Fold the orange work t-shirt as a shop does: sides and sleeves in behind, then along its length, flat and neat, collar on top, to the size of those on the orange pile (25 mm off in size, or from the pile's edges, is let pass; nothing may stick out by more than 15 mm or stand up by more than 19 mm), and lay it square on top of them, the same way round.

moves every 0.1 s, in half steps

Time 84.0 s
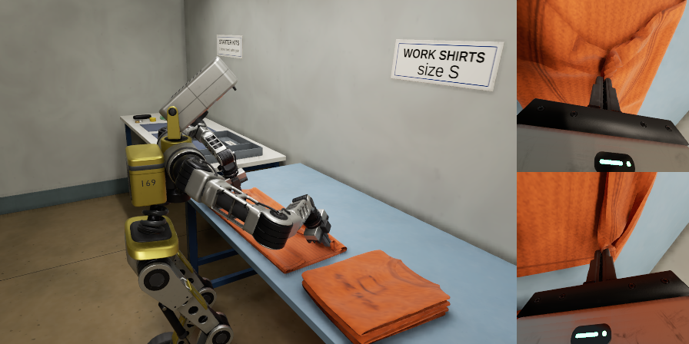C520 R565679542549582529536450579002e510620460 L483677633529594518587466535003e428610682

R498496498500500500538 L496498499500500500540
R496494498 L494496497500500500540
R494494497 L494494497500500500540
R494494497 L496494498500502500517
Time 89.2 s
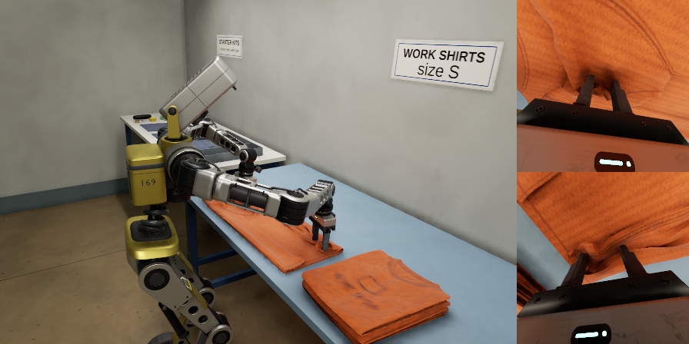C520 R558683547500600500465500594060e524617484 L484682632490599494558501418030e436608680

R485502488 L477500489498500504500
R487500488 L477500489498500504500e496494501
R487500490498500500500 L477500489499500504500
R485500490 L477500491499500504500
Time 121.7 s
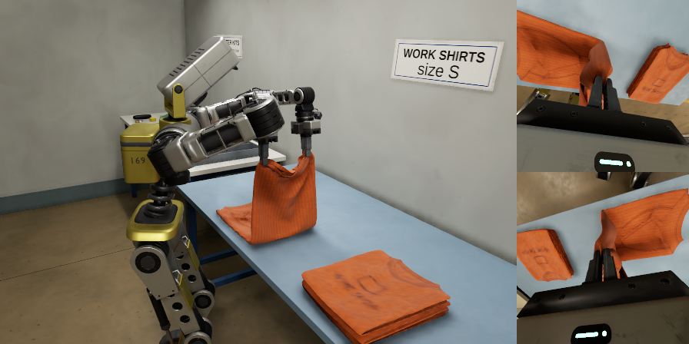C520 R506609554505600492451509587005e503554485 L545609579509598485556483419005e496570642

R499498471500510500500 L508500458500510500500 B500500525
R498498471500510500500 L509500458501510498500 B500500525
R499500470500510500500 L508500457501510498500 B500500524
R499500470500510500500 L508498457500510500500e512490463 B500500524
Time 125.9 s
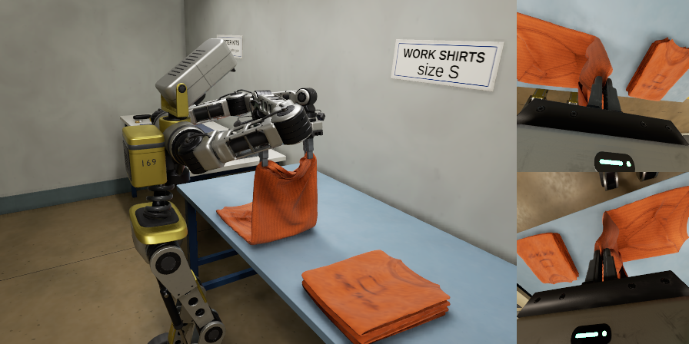C520 R505609550504600492455509589005e521558484 L547609573509599485552483416005e481569618

E434515
hold
hold
hold
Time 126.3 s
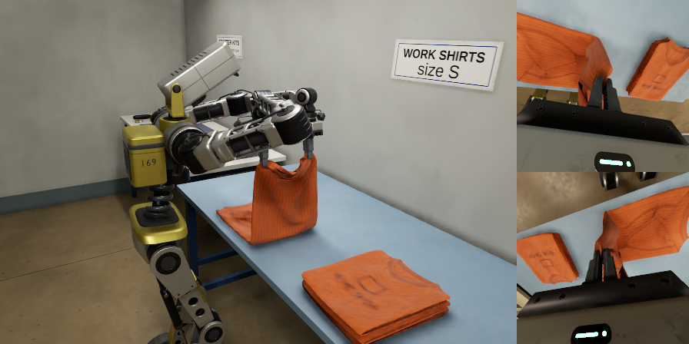C520 R505609550504600492455509589005e521558484 L547609573509599485552483416005e481569618

hold
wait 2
R499500502 L499500502
R495500509500498500500 L494500511500502500500
R489502519498496499500 L489502519499504497500
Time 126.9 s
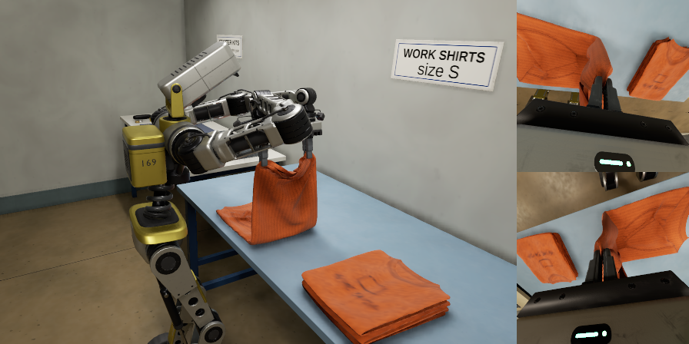C520 R505609551505600492454509588005e522558485 L546609575509598485551483416005e481569619

R486502527497494501500 L486502527499504497500
R485502531497494501500 L485502531499504497500
R483504530498494499500 L483504530499506497500
R482506532498492499500 L482504532499506497500
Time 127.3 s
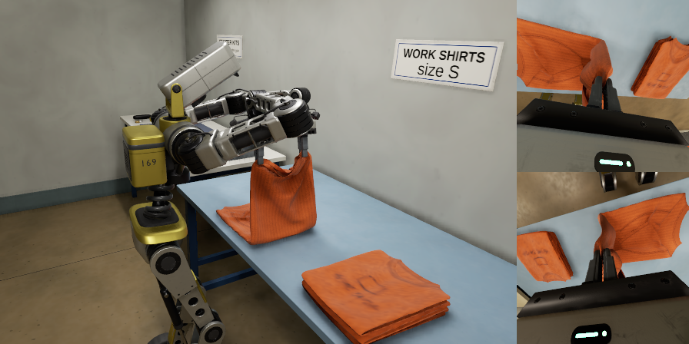C520 R501610557505599490450511586005e523556494 L542610581511598484547481414005e479570629

R481506536497492501500 L481504536499506497500
R480506538496492501500 L480506538499508497500
R478508539496492499500e497486556 L478508539497508497500e477504551
R477510541498490499500e495488556 L477510541497508497500
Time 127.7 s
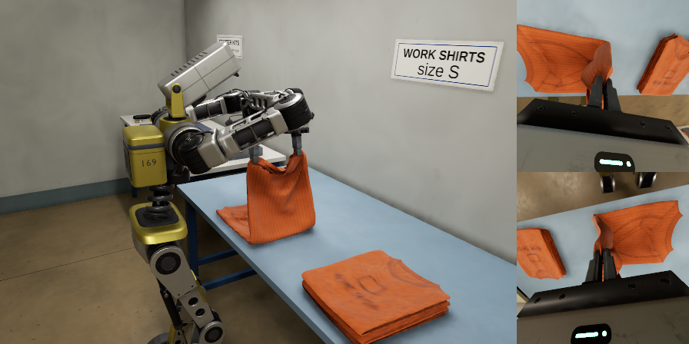C520 R497611566506599487445514582005e524554506 L538611589512598482542478412005e475571640

R477514541497490501500 L476514542499508497500
R477518541496490501500 L477518541499508497500
R477520541496490501500 L476520542499508496500
R474522542496490501500 L474522542498508495500
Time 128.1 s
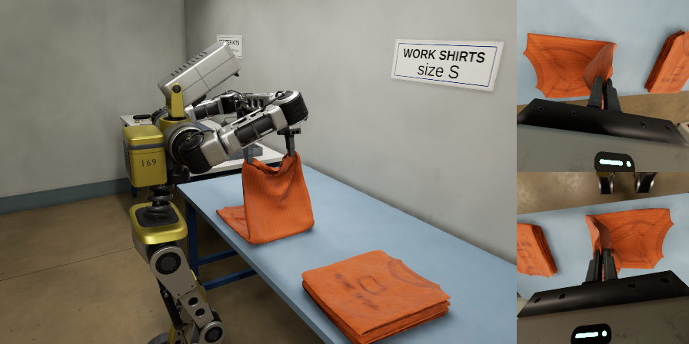C520 R492615575506599485439516577005e523554519 L532615599514597480536476410005e469574651

R474526542496490501500 L474524542497508497500
R477528541496490499500 L476528542499508497500
R477532541498490499500 L477532541499508496500
R476534538497488501500e484512556 L476534538498510495500
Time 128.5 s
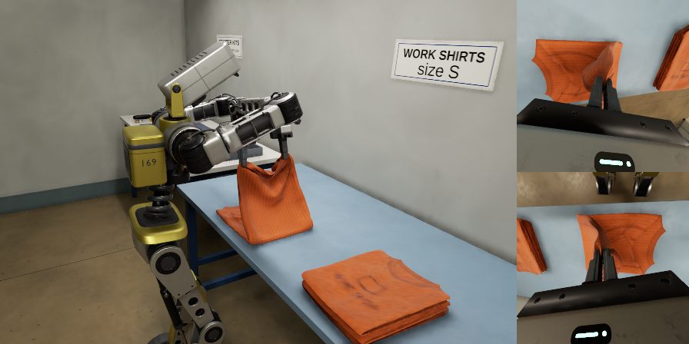C520 R486622584508598482433519572005e521556532 L527622608516596478529474408005e462579661

R478536539496488501500 L476536538497510497500
R478538537496490501500 L478538539497508497500
R479540535496490501500 L479542535498508495500e464520530
R480542533496488499500 L480542533498510495500
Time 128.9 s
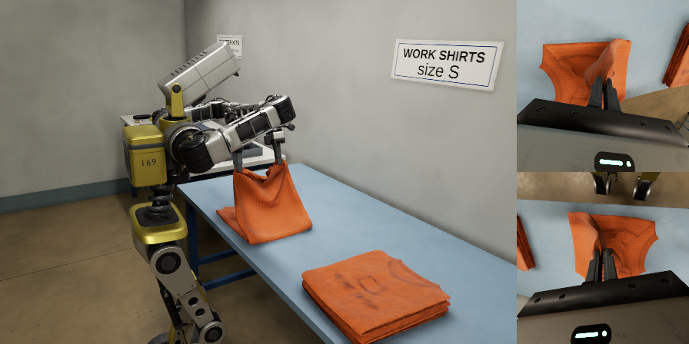C520 R482630592509597479428521566005e517561544 L522630616518595474522471407005e453584668

R480544531496488499500 L480544531499510496500
R483546530496490501500 L483546530499508496500
R485546529496490501500 L485546529498508495500
R484546526498488499500 L484548526497510497500
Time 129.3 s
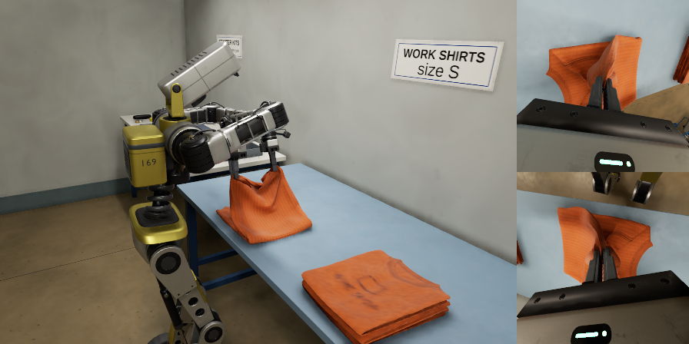C520 R478641598511597476423523559005e512567554 L518640622519594472514469406005e446590673

R486548522498488499500 L485548524497510497500
R489548519496490501500 L488548521499508496500
R489548517496490501500 L489548517499506496500
R490548516496490499500 L490548516498508495500
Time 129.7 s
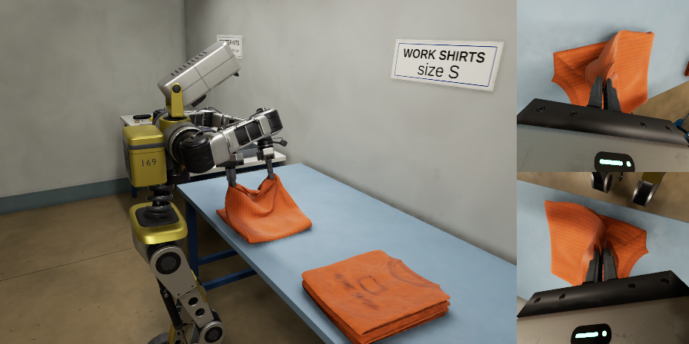C520 R475651603513596474418525552005e508574561 L516651626520593469508467406005e441596675

R492546512496490499500 L493548514498508495500e483518505
R494546511497490501500 L494546511499508497500e489516502
R497544508497492501500 L495544507499506497500e494516500
R498542506497492501500e495546509 L496544505499506497500
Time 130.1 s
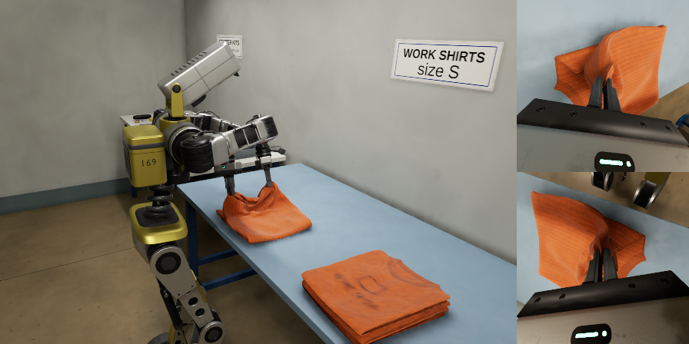C520 R474661605515595473415526545005e505581565 L515661629520592467501466406005e438600676

R499540504498492499500e499556504 L499540504499506496500e498508499
R499538502498492499500e497554503 L499538502498506495500e497520497
R497536501496494499500e492550504 L499534502497506497500
R497534501496494499500e494546500 L499534502499506497500
